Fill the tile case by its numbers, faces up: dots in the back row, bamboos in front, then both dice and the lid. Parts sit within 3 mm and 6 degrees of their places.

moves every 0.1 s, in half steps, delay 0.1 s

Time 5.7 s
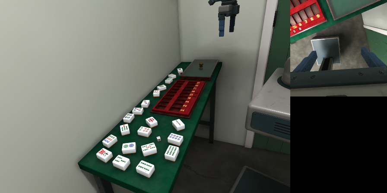C527 R599538477500600500570500571110e614435402

hold
R496502499
R492506500500502500460
R473516500500504500460
R449528501500506500460
R424544502500510500479
R403556502500512500500
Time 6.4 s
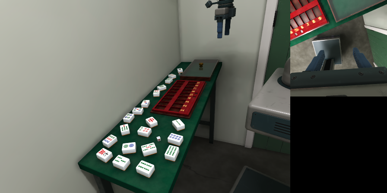C527 R591542477500600500573500569057e610437406

R393562503500514500500
R391562502500514500500
R391562502502514501500
R391562502501514502500
R391562500499514502500
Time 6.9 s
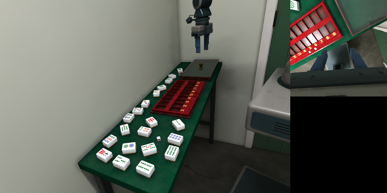C527 R563559477500600500581500559056e594446418

R391562500500514500500
R391564502502514501500
R391564502502514501500
R393570503501516502500
R393576503499516502500
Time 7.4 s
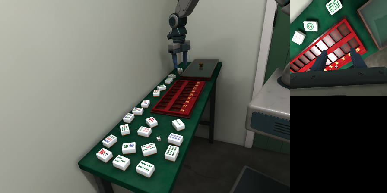C527 R534576478500600499588500547056e573462425

R401576501499512502500
R416570502502510501500
R443552501502508501500
R468532501
R489514503
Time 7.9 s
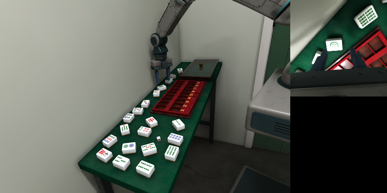C527 R512594478501600499592500538056e559479428

R498504501
hold
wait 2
R500500500
R500502500
R498514501
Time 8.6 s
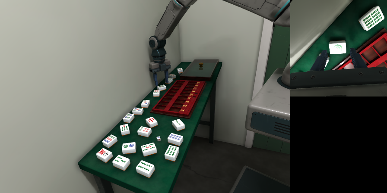C527 R512595478500600500592500538056e559480429

R495524503
R495530503
R498526501
R500516500
R500506500500500500484
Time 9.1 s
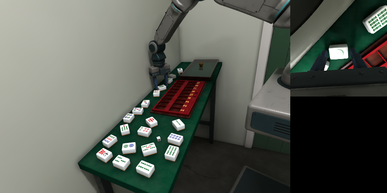C527 R511601478500600500592500538056e557484430

hold
hold
hold
hold
hold
R500500500500500500492
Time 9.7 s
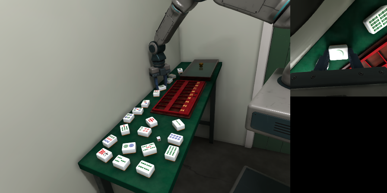C527 R511601478500600499592500538045e557484430

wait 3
R502494501
R502478501
R501458498500502500500
R500440494500504500500
R499434483498508499500
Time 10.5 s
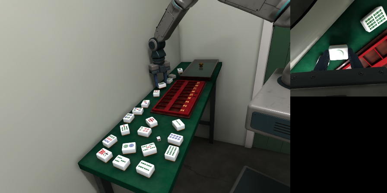C527 R511593478500600500593500537045e559479428

R496452457496518499500
R492476429494530498500
R489492405492542498500
R488498388492548498500
R488502381491552495500
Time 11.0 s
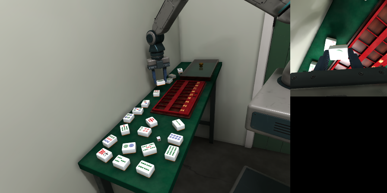C527 R509587458500600494600500508045e558469416

R489504379491552495500
R488510381492552493500
R489514386492550493500
R490520401492544493500
R492520422494534494500
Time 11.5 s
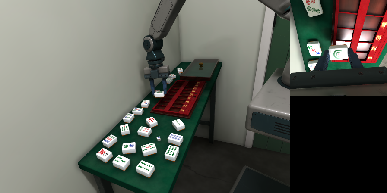C527 R506590428502599487593493463045e553466401

R496514453497522497500
R497510476498510499500
R499504491
hold
hold
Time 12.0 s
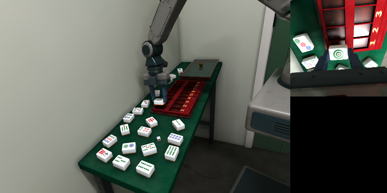C527 R505592421502599485588491454045e551466398

hold
R502508501
R502516501
R500518500
R499514502
R499508504
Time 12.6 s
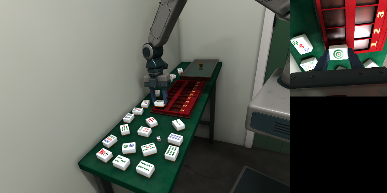C527 R505595421502599485588491454045e550468398

R498506506
R499506502504500501500
R500510500508500500500
R501512498518500501500
R501514496524500503500
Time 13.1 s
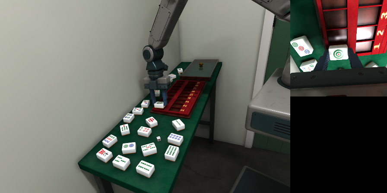C527 R505597421502599489588493454045e549469395

R501508496518500503500
hold
hold
R500500500500500500510
hold
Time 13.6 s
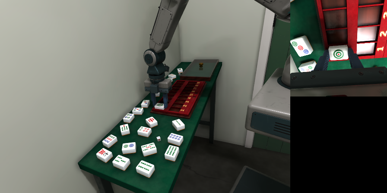C527 R505599421500600499588499453045e548469391

hold
hold
R500498500
R500488500
R500474500
R498460493500498500500
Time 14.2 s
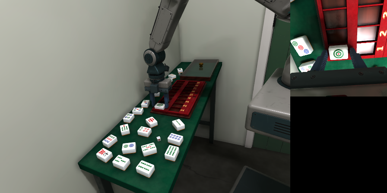C527 R505597421500600499588500453055e549467390

R493456483500496500500
R479468458500490500500
R465482431500484500500
R448494403500476500500
R439498385500472500500
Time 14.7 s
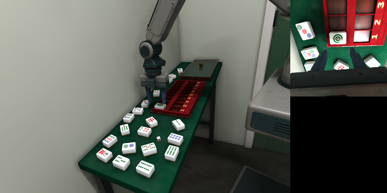C527 R499589410500600499592500462055e550464381

R435502376500470500500
R434504373500470500500
R434510375500470500500
R436516380500472500500
R445520393500474500500
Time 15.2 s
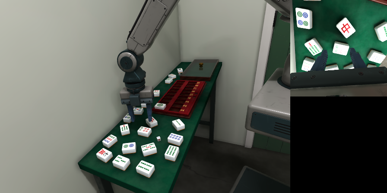C527 R482591377501600499599499488055e544472364

R455520413499480502500
R471516445499486502500
R485510473
R494504492
hold
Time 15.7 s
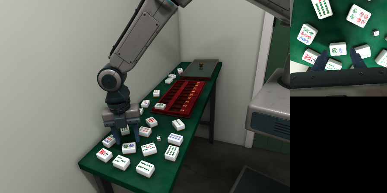C527 R473595361500600500600500502055e541479358

hold
hold
R500510500
R500520500
R500528500500498500500
R500526500
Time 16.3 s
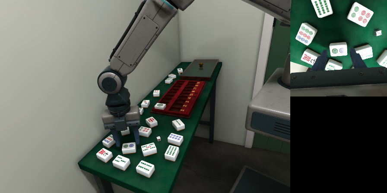C527 R473598361500600499600500502055e540481358

R502518501
R500508500500500500485
hold
hold
R499500502500500500491
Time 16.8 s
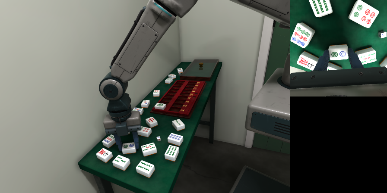C527 R473601361500600499600500502045e539482358

hold
R500498500
R502494501
R502484501
R501470502
R503450505500502500500
R508438515500504500500
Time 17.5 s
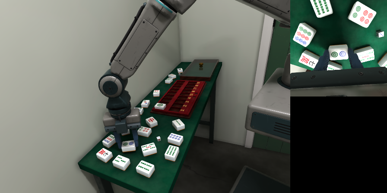C527 R474597361500600499600500502045e541478358

R521442540498508499500
R536458567496514499500
R549478592494520498500
R557492607492524498500
R561498615493524496500
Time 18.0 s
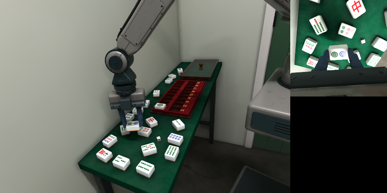C527 R482586377500600496600500490045e547467370

R562500617493524496500
R562502617493524496500
R562506619492524498500
R562512617493526496500
R560518612493524496500
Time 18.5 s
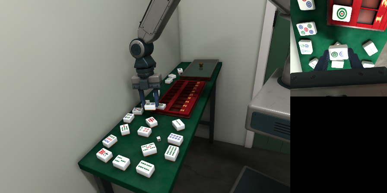C527 R498587408501599489595495468045e552463389

R552522597495520496500
R543522580497516497500
R526516552499512498500
R513510527
R505506510500502500500
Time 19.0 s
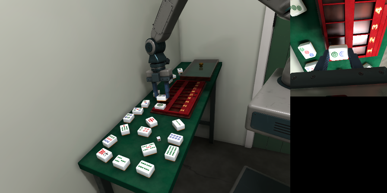C527 R509592429502599485588491454045e553466401

hold
hold
hold
R500508500
R500518500
R500518500
